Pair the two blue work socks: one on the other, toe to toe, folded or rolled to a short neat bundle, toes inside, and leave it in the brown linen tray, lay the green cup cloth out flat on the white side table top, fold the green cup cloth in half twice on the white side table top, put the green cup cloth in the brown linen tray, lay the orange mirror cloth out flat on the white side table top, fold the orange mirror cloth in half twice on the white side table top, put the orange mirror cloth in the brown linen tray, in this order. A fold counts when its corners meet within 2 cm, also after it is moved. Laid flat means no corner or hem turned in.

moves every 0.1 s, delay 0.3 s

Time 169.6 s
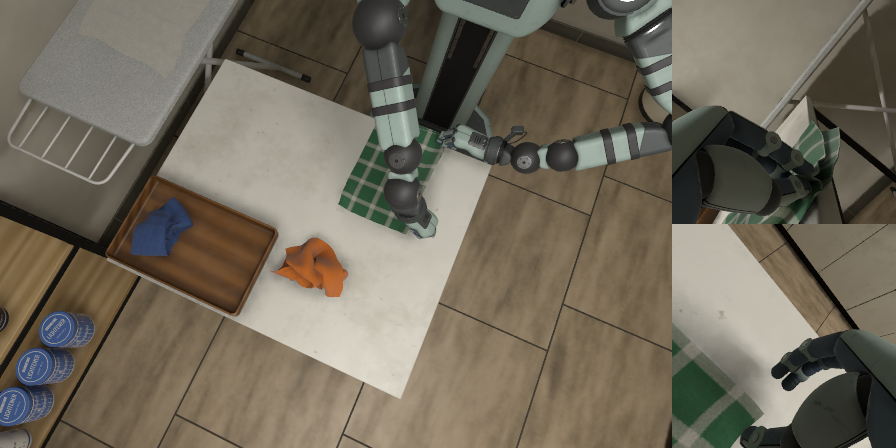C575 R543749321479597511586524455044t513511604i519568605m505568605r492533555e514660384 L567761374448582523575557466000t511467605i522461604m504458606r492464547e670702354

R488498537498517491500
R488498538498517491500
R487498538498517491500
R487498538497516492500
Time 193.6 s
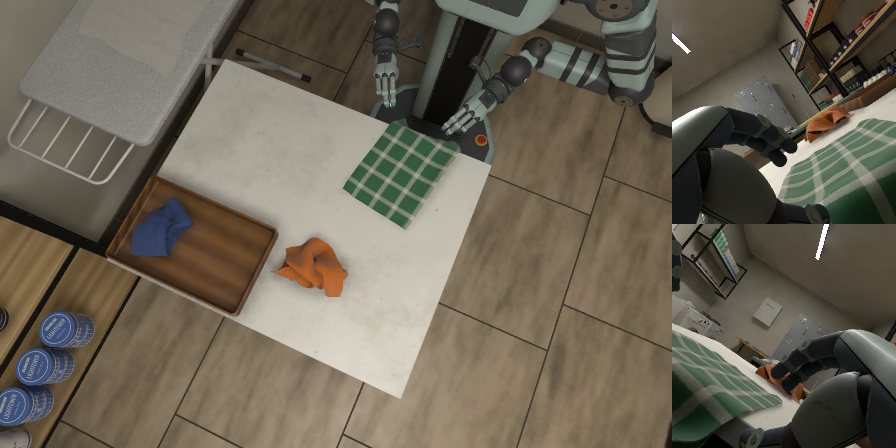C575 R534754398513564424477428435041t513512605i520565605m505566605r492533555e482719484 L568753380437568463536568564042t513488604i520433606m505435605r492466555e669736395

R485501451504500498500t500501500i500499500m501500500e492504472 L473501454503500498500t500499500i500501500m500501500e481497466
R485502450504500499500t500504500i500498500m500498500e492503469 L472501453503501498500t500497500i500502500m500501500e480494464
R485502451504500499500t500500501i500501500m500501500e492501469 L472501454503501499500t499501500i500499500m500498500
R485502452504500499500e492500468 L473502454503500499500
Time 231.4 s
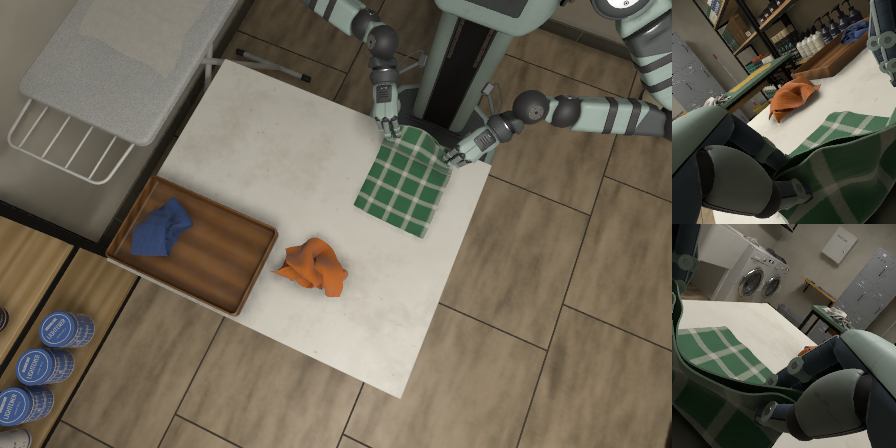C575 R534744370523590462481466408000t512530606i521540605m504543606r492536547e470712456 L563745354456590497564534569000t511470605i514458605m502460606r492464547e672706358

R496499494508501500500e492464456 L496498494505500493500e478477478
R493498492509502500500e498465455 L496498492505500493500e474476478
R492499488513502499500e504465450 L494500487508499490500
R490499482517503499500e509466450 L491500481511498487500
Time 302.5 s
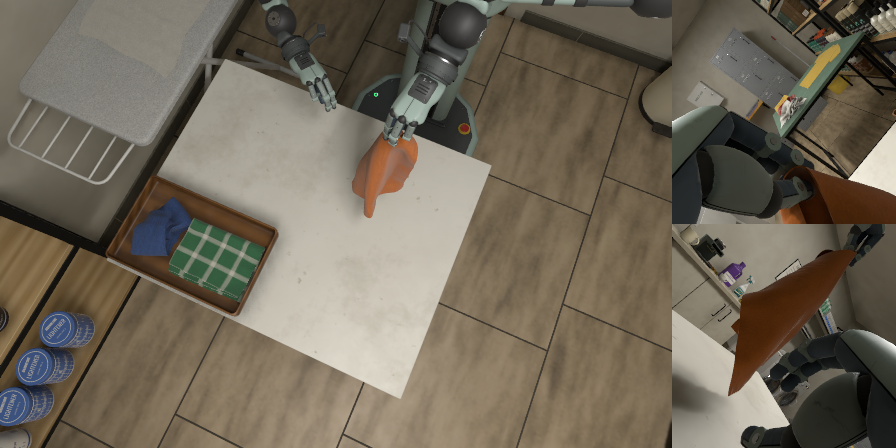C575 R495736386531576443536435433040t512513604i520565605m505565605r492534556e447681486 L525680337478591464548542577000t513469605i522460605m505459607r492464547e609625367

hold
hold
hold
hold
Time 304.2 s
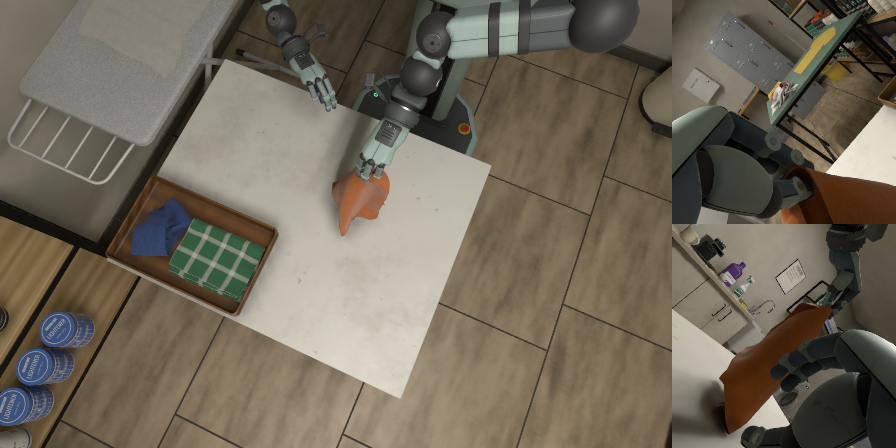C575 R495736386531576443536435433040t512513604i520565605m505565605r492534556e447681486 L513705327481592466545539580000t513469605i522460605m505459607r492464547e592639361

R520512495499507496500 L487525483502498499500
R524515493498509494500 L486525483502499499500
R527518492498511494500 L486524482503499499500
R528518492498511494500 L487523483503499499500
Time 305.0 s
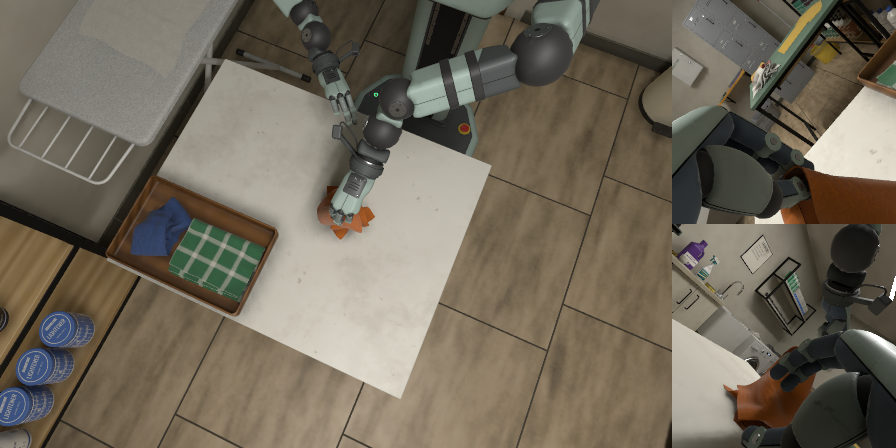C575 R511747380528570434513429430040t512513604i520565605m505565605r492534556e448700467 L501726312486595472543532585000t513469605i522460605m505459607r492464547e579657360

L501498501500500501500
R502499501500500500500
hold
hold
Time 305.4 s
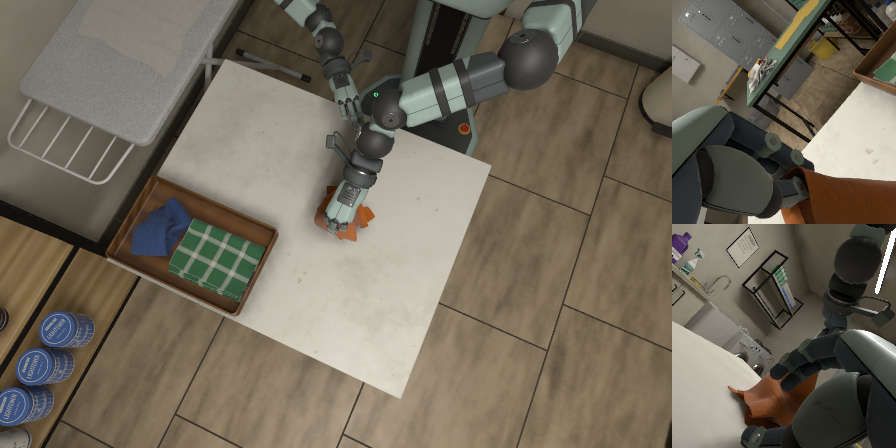C575 R513749380526568432509428431040t512513604i520565605m505565605r492534556e450704465 L500728311486595472542531585000t513469605i522460605m505459607r492464547e577659361

hold
R496500491500499501500t500498500i500503500m500503500
R490502480499499502500t500494500i500506500m500506500
R485503470499499503500t500494500i500507500m500507500e500497487
R484504465500499503500e500497484
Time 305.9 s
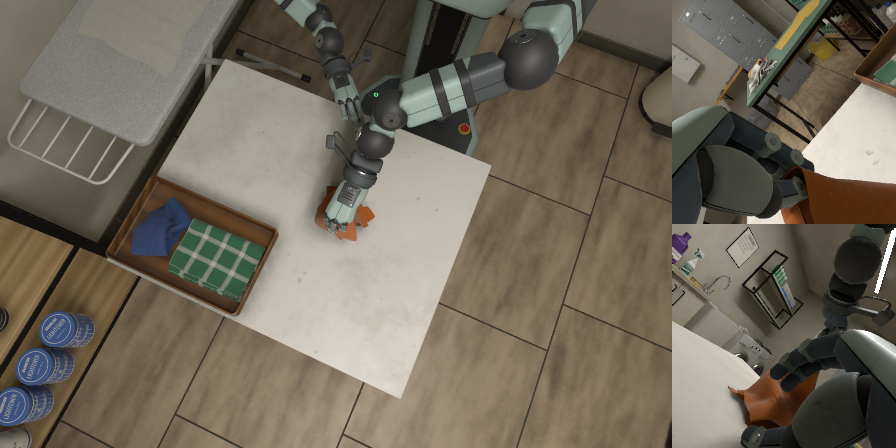C575 R512749378526569432510428431041t512512604i520566605m505566605r492534556e450704464 L500728311486595472542531585000t513469605i522460605m505459607r492464547e577659361

R483504463500498503500e501497481
R486505465499498503500
R491506469499498503500
R498506475500498502500
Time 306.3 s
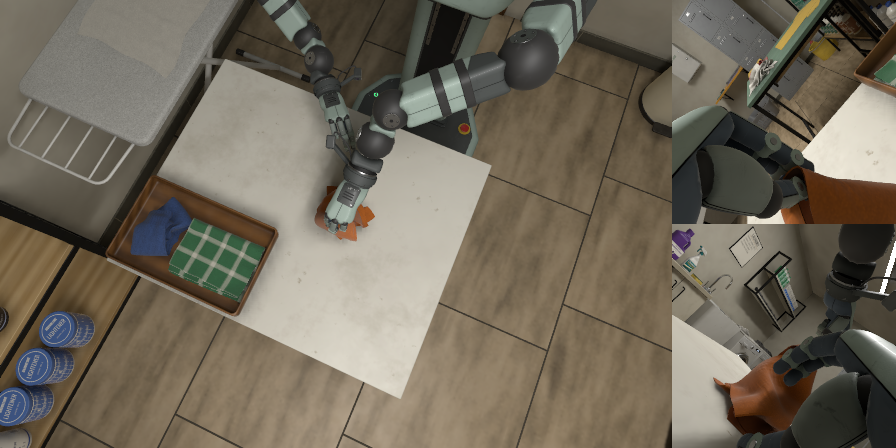C575 R506751364525569432514428432053t512507604i520572605m506573605r492534556e450702457 L500728311486595472542531585000t513469605i522460605m505459607r492464547e577659361

R502507478500497501500
R503507479500497500500
R504507481500497500500
R504506483500497500500
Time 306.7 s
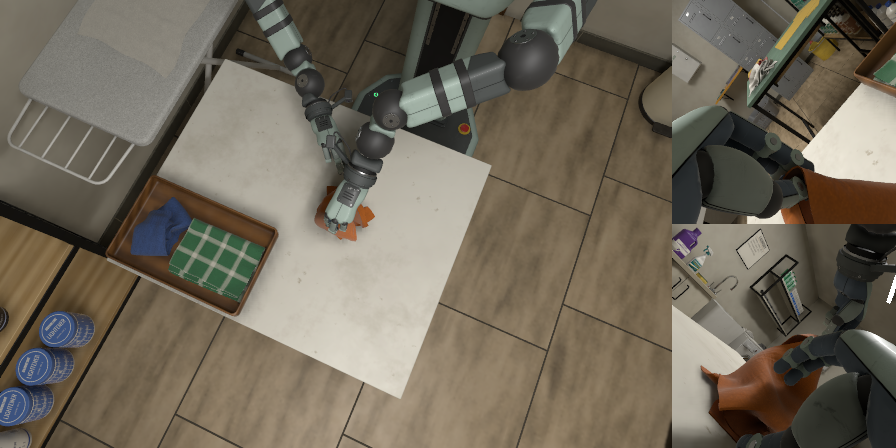C575 R503753353526569433518428433054t512507604i520573605m506573605r492534556e452703449 L500728311486595472542531585000t513469605i522460605m505459607r492464547e577659361

R503503491
hold
R502499501
hold
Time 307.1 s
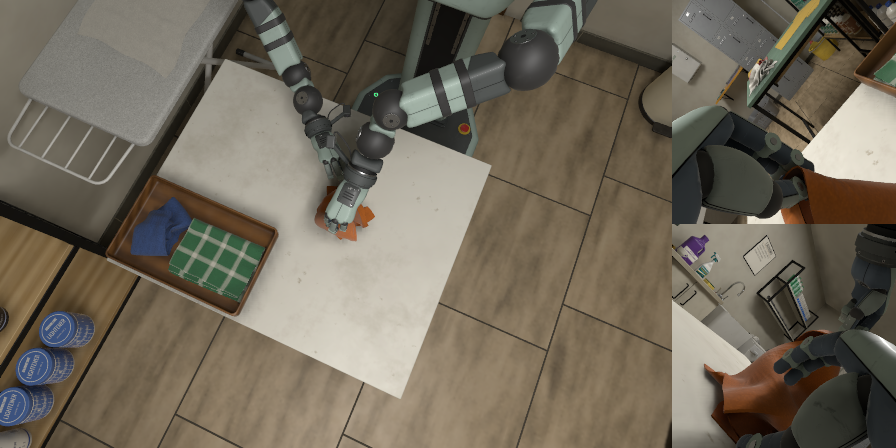C575 R504756346529569434521428434054t512507604i520573605m506573605r492534556e454705443 L500728311486595472542531585000t513469605i522460605m505459607r492464547e577659361

R502500500
R503500495
R505499489
R506499486
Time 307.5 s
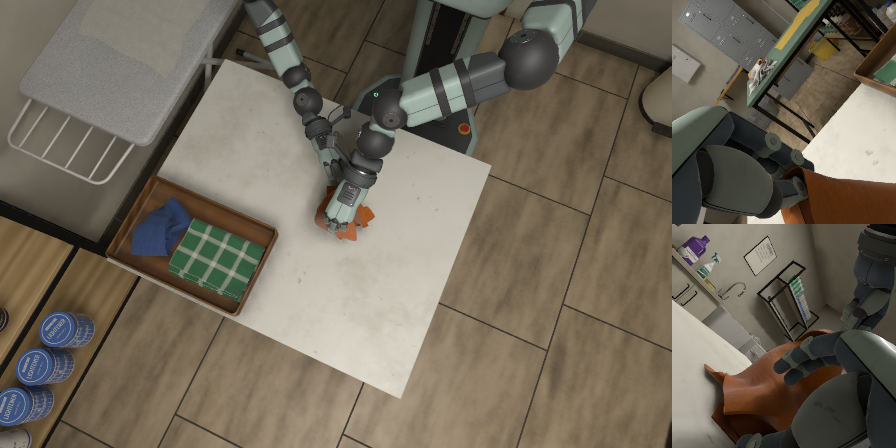C575 R504756346528569434521428434054t512507604i520573605m506573605r492534556e454705443 L500728311486595472542531585000t513469605i522460605m505459607r492464547e577659361

R507499486500501501500
R507499488500502501500
R506499489500503500500
R505499489500505500500
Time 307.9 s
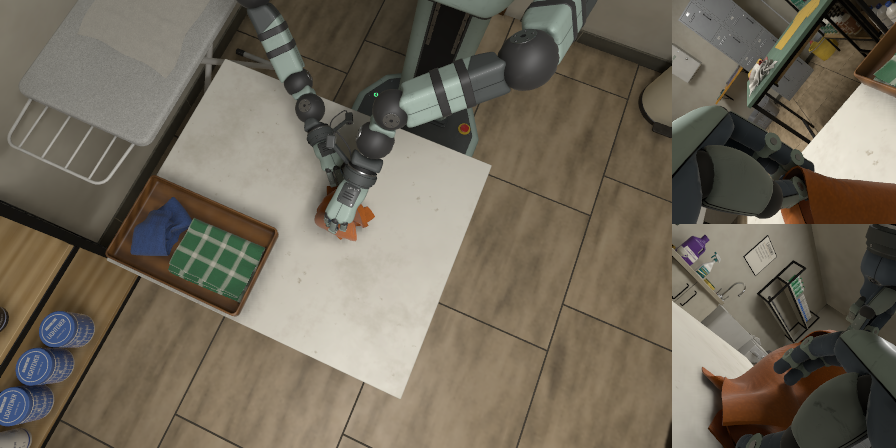C575 R506756340528569434521428434054t512507604i520573605m506573605r492534556e456706439 L500728311486595472542531585000t513469605i522460605m505459607r492464547e577659361

R506498490500505500500
hold
R502499499
hold
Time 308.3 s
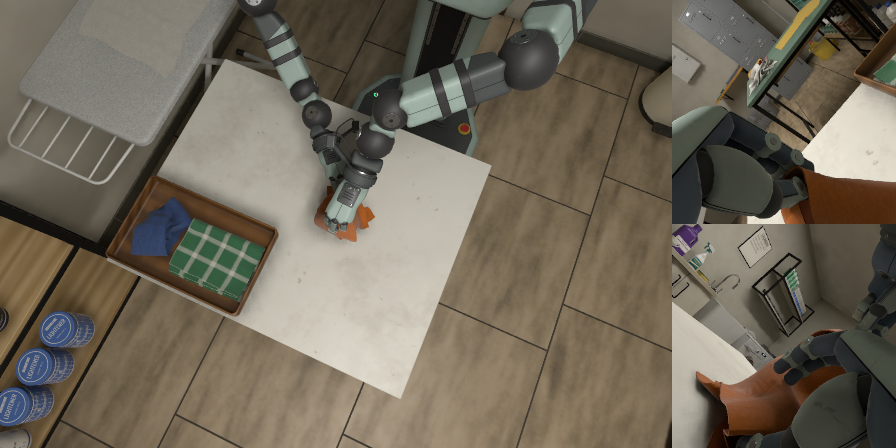C575 R508756335524569432517428433054t512507604i520573605m506573605r492534556e459707435 L500728311486595472542531585000t513469605i522460605m505459607r492464547e577659361

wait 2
R498499502494497499500e503509504
R495499503489494497500t500496500i500503500m500503500
R495500500490494497500
R501499494494495498500
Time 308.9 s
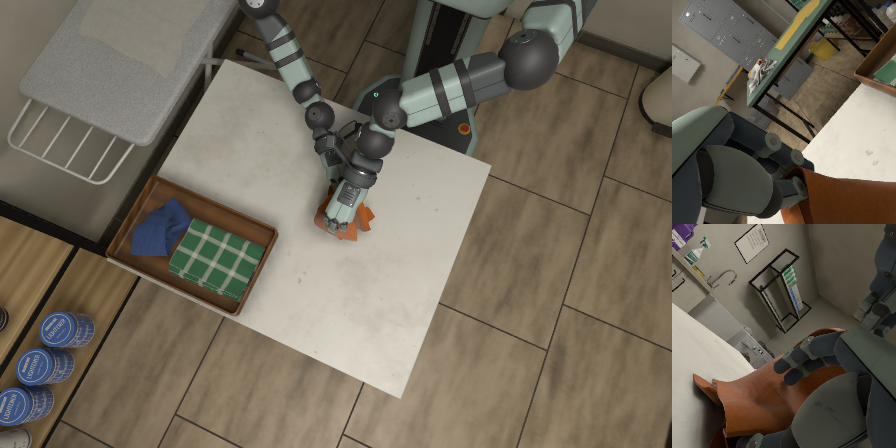C575 R508756335524569432517428433054t512507604i520573605m506573605r492534556e460709435 L500728311486595472542531585000t513469605i522460605m505459607r492464547e577659361

R505499491497497499500
R507498492
R508497495499501500500t501500500
R509497499499502500500
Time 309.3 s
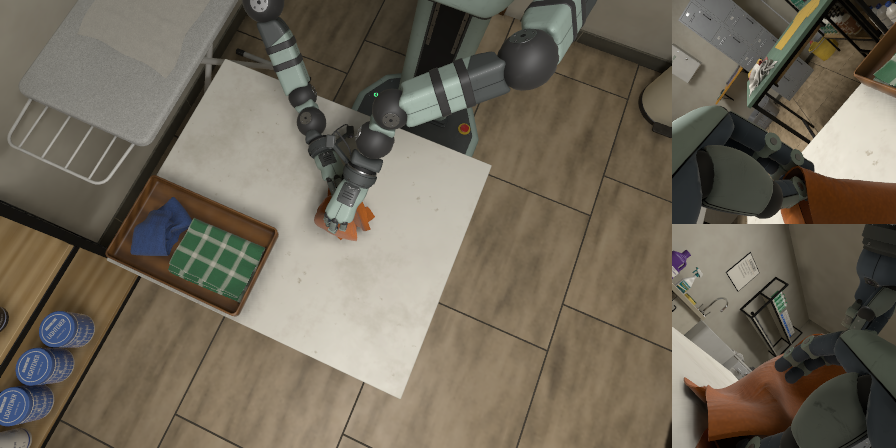C575 R507756334532559426519420444060t512503604i520575605m506576605r492534556e462712434 L500728311486595472542531585000t513469605i522460605m505459607r492464547e577659361

R507498501500502500500
hold
hold
hold
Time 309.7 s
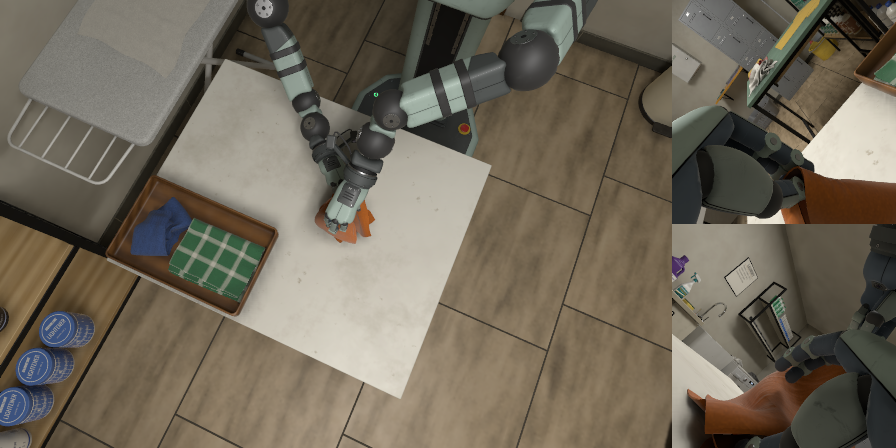C575 R510755332531558425518419444060t513503604i520575605m506576605r492534556e464713433 L500728311486595472542531585000t513469605i522460605m505459607r492464547e577659361

hold
R501500501t500503500i500498500m500499500
R502500502t500506500i500495500m500495500
R503501502t500506500i500494500
R503501502t500506500i500494500m500495500
R503501502t500505500i500495500m500495500
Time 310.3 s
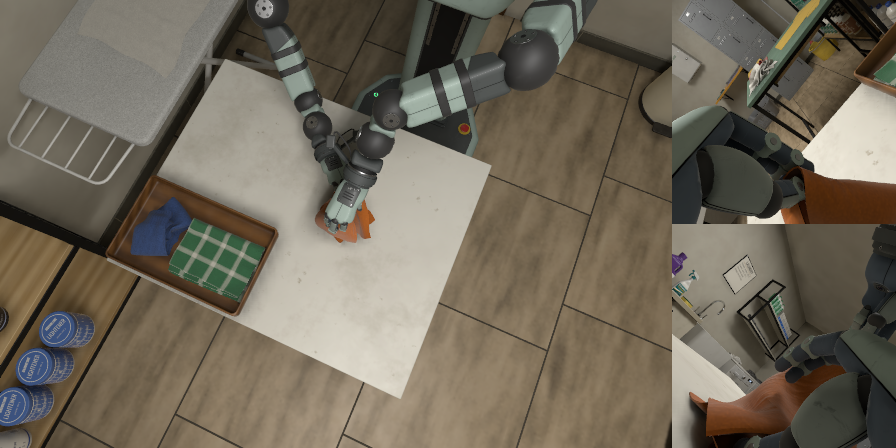C575 R510755332531559425517419444056t513506604i520573605m506574605r492534556e464713433 L500728311486595472542531585000t513469605i522460605m505459607r492464547e577659361

R503501502t500505500i500495500m500495500
R503501502t500504500i500495500m500495500
R503501502t500504500i500495500m500495500
Rt500504500i500495500m500495500
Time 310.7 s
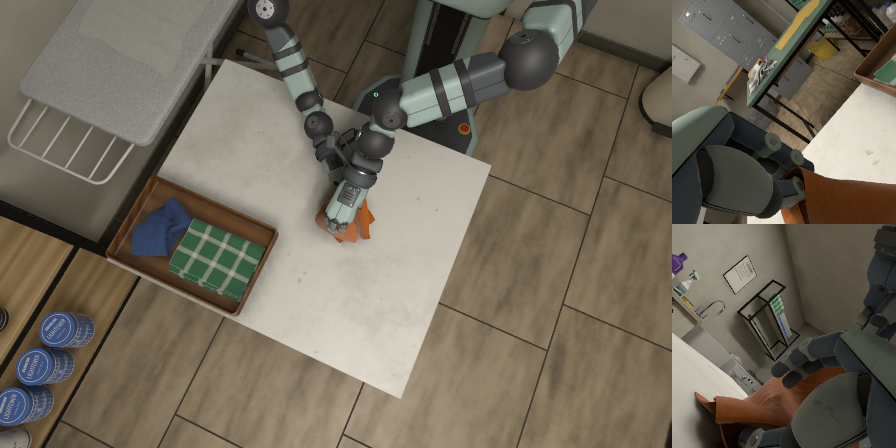C575 R511756332531558425517419444042t513512604i520566605m506568605r492534556e464714433 L500728311486595472542531585000t513469605i522460605m505459607r492464547e577659361

R502501501t500504500i500495500m500495500
R501501502t500504500i500495500m500495500
R501501502i500495500m500495500
Rt500504500i500495500m500495500
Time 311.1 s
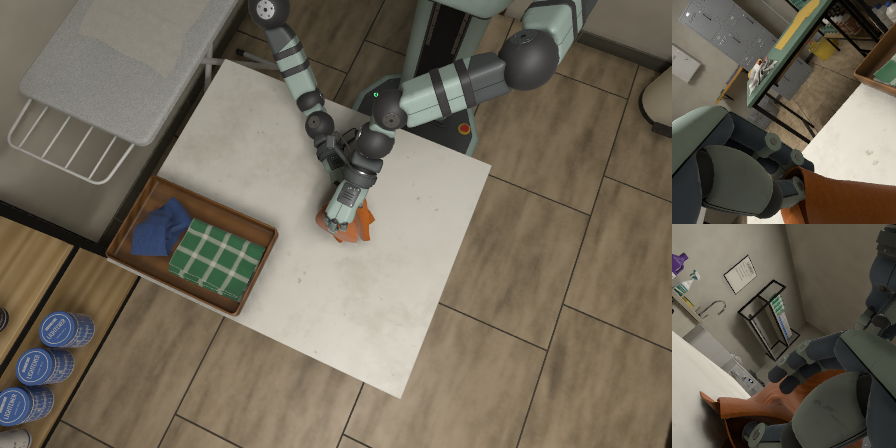C575 R511756333531559425517419444032t513517604i520560605m505561605r492534556e464714433 L500728311486595472542531585000t513469605i522460605m505459607r492464547e577659361

R501500501i500495500m500495500
R500501502t500504500i500495500m500495500
Rt499504500i500495500m500495500
R501501502t499504500i500495500m500495500
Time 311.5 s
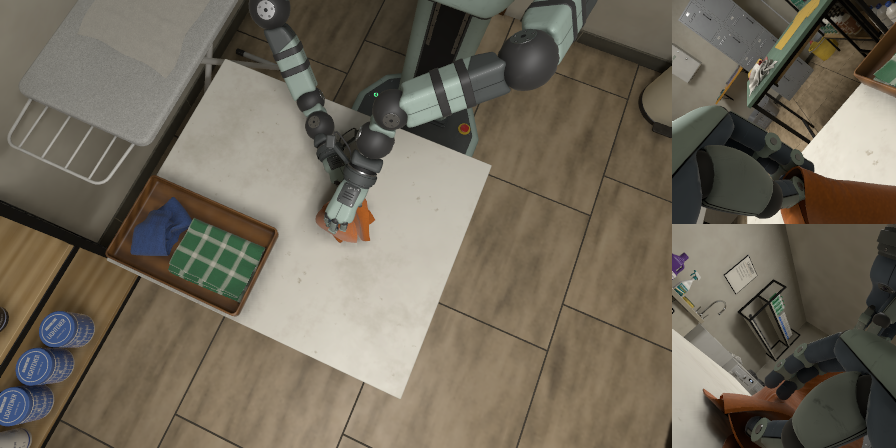C575 R511757333531559425517419444022t513521604i520554605m505555605r492534556e464714433 L500728311486595472542531585000t513469605i522460605m505459607r492464547e577659361

Rt500504500i500495500m500495500
R501499501t500504500i500495500m500495500
R501497501t500504500i500495500m500495500
R501495501t500504500i500494500m500495500
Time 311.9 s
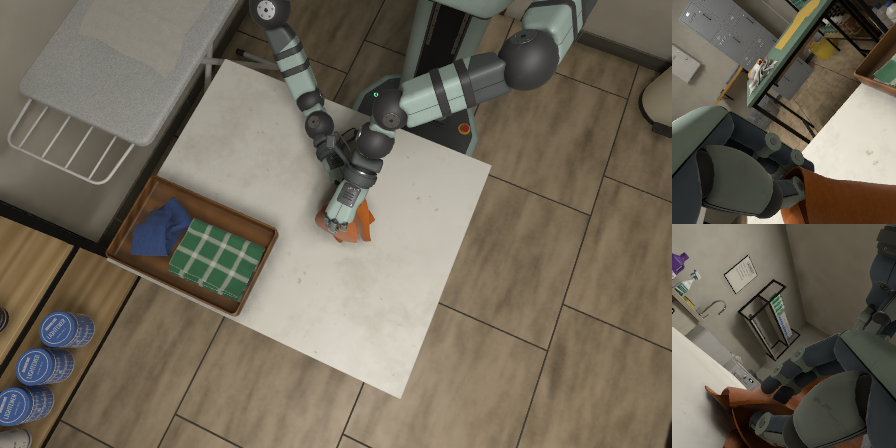C575 R511758334531559425517419444011t512525604i520548605m505549605r492534556e464715434 L500728311486595472542531585000t513469605i522460605m505459607r492464547e577659361

R501495501t500505500i500494499m500495500
R501495501t500505500i500494499m500494500
R501496501t500505500m500494500
Rt500507500
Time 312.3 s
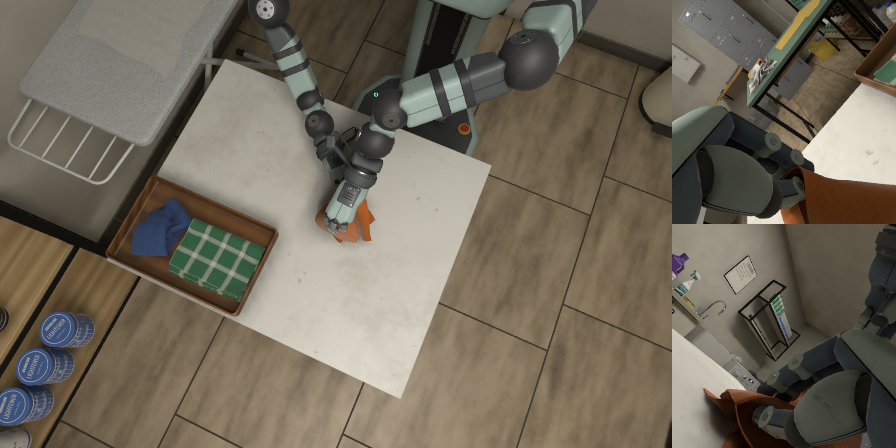C575 R511756334531559425517419444001t513529605i521542606m506543606r492534556e464714434 L500728311486595472542531585000t513469605i522460605m505459607r492464547e577659361

Rt501511497i498495498m499494497r500500499
Rt502520493i496493497m498490494r500500497
Rt503527489i495490496m497487492
hold
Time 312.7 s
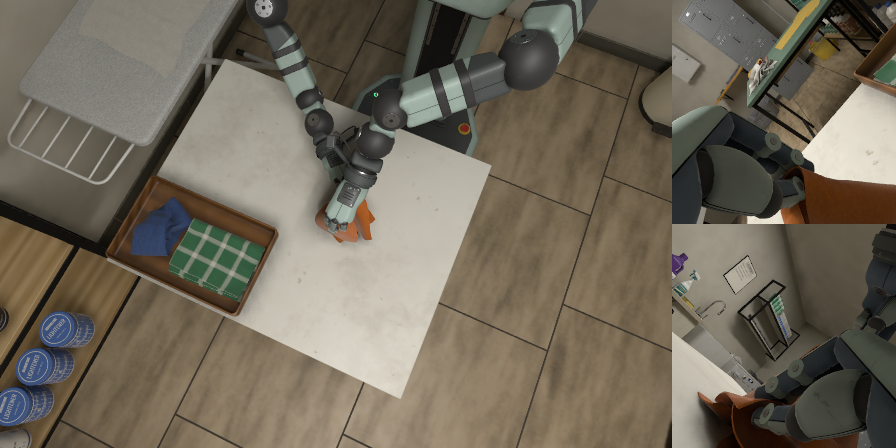C575 R511756334531559425517419444000t512528606i521539605m506541607r492534555e463713434 L500728311486595472542531585000t513469605i522460605m505459607r492464547e577659361

Rr500500498
Rr500500498
R500496501r500500498 L503498501
R495488504502501500500r500500498 L506492502501501501500
R489479508505502500500r500500498 L509485503502502502500
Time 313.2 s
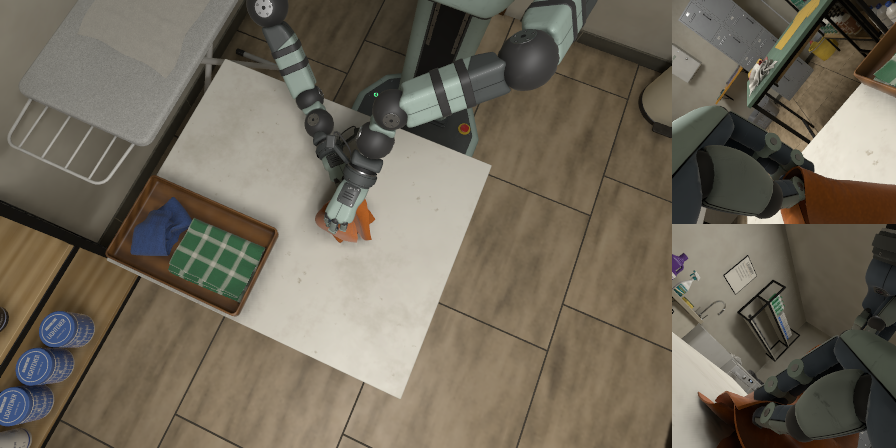C575 R511756334531559425517419444000t512529606i521539604m507541607r492534552e463713434 L500728311486595472542531585000t513469605i522460605m505459607r492464547e577659361

R485470511507502500500r500500498 L512479504503503503500
R483466512508502499500r500501498e477471519 L514478506504504503500
R482465512509503498500 L514477506504504503500
R482464512510502497500 L513477507505504503500e524488494
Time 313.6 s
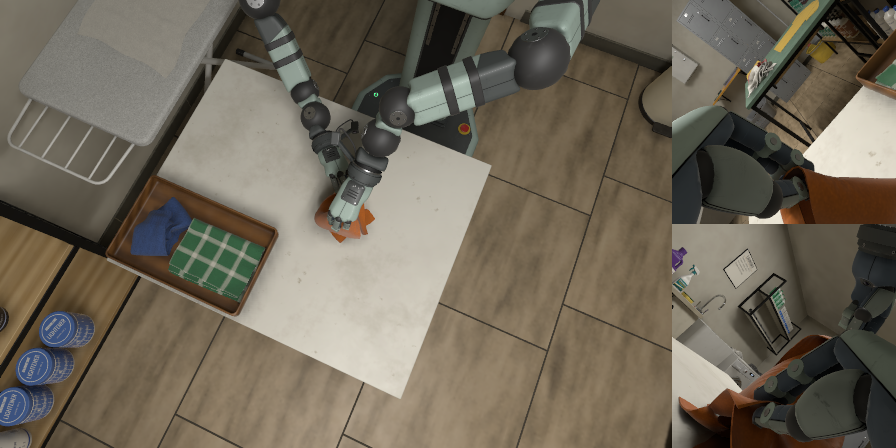C575 R507748337530563428516423439000t512529606i521538604m507541607r492534549e457706438 L502723312483595475544530585000t513469605i522460605m505459607r492464547e582654359

R481461511512502496500r500501499 L513477509506505502500e525489495
R480459511514502494500 L514477511506505502500
R479458512515502493500 L514476513506504503500
R479458512515501492500 L513477514506504503500
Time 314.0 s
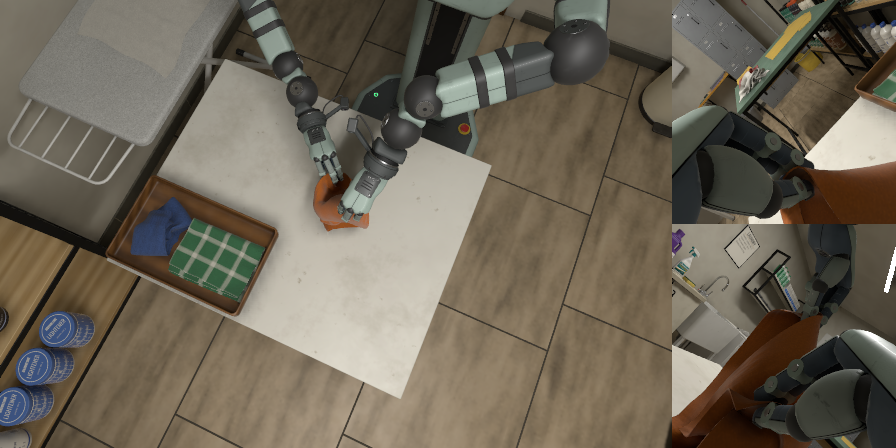C575 R499734342530572437510432428000t512529606i521538604m507541607r492535548e448692447 L507714315478596483548526584000t513469605i522460605m505459607r492464547e593648357

R479458511515502491500 L512478514507504502500
R479459511516502490500 L512478514507504502500
R480461511515503490500 L512479513506503502500
R482464510514503490500 L512480512506503502500
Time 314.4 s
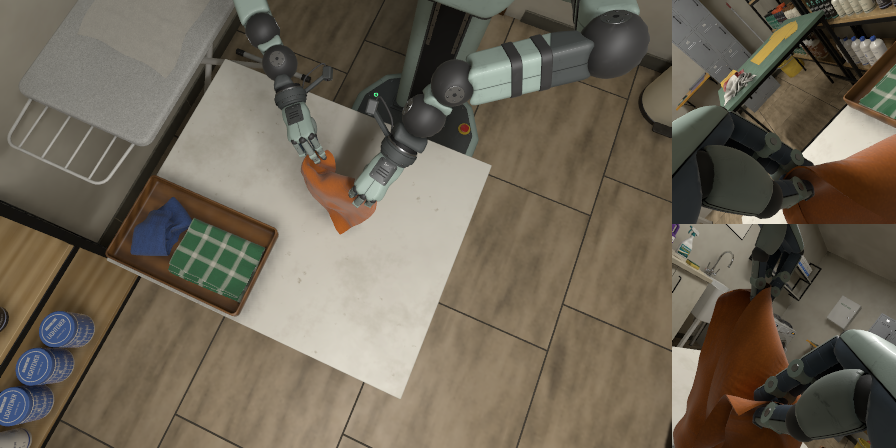C575 R490717347538579452501448415000t512529606i521538604m507541607r492536547e444677456 L512705321474596493552520583000t513469605i522460605m505459607r492464547e603642356

R486472508511503492500 L510485509505502501500
R491481505507502494500 L507490506503502501500
R496490503 L503495504
L502498501
